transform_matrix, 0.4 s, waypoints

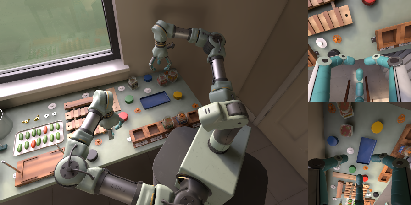R 479 -412 237, 0 1 -100, -57 82 1, 62, tips 0 -39 141, 34 19 141, -34 19 141. L 484 54 147, -1 0 -100, -39 -92 0, 25, tips 0 21 132, 18 -10 132, -18 -10 132. Base. Camera 73 360 929, 32 -56 -76, -86 -50 1
right matrix: -0.823 -0.568 -0.003 0.479 -0.568 0.823 0.006 -0.412 -0.001 0.007 -1.000 0.237; gripper: 0.062; thumb: 0.000 -0.039 0.141; index: 0.034 0.019 0.141; middle: -0.034 0.019 0.141
left matrix: 0.919 -0.394 -0.006 0.484 -0.394 -0.919 0.001 0.054 -0.006 0.001 -1.000 0.147; gripper: 0.025; thumb: 0.000 0.021 0.132; index: 0.018 -0.010 0.132; middle: -0.018 -0.010 0.132
base: 0.000 0.000 0.000

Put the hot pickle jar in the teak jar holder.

right matrix: -0.881 -0.473 -0.002 0.508 -0.473 0.881 -0.003 -0.511 0.003 -0.002 -1.000 0.105; gripper: 0.063; thumb: 0.000 -0.040 0.142; index: 0.034 0.019 0.142; middle: -0.034 0.019 0.142
left matrix: 0.998 0.058 0.001 0.588 0.058 -0.998 -0.005 0.095 0.001 0.005 -1.000 0.140; gripper: 0.026
base: 0.000 0.000 0.001
